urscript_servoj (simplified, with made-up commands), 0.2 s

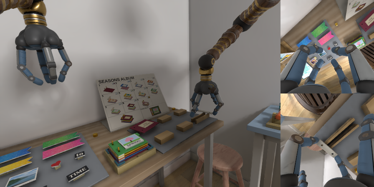R joints 58 86 -136 132 52 -61 86, 406 -257 846, 1 0 -100, 100 -1 1, 85, tips 0 -52 179, 140 0 163, 0 53 179, -142 0 161. L joints 69 60 -66 108 66 -116 124, 622 460 1112, 5 -4 -100, 14 -99 4, 47, tips 0 34 179, 33 0 178, 0 -33 178, -33 0 178. Torso joints 438. Base. Camera 32 482 1125, 79 -58 -19, -60 -80 -8
right: servoj([1.0051, 1.5012, -2.3748, 2.2964, 0.9080, -1.0585, 1.5082])
right: rq_move(143)
right: set_thumb([0.000, -0.052, 0.179])
right: set_index([0.140, 0.000, 0.163])
right: set_middle([0.000, 0.053, 0.179])
right: set_ring([-0.142, 0.000, 0.161])
left: servoj([1.2076, 1.0544, -1.1550, 1.8878, 1.1583, -2.0198, 2.1697])
left: rq_move(194)
left: set_thumb([0.000, 0.034, 0.179])
left: set_index([0.033, 0.000, 0.178])
left: set_middle([0.000, -0.033, 0.178])
left: set_ring([-0.033, 0.000, 0.178])
set_torso([0.438])
set_base([0.000, 0.000, 0.0000])

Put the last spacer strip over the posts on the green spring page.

right: servoj([1.0072, 1.5331, -2.3518, 2.3269, 0.9381, -1.0645, 1.5109])
right: rq_move(147)
right: set_thumb([0.000, -0.051, 0.178])
right: set_index([0.143, 0.000, 0.160])
right: set_middle([0.000, 0.051, 0.179])
left: servoj([1.2084, 1.0531, -1.1564, 1.8881, 1.1567, -2.0187, 2.1689])
left: rq_move(193)
left: set_thumb([0.000, 0.034, 0.178])
set_torso([0.440])
set_base([0.000, 0.000, -0.0001])
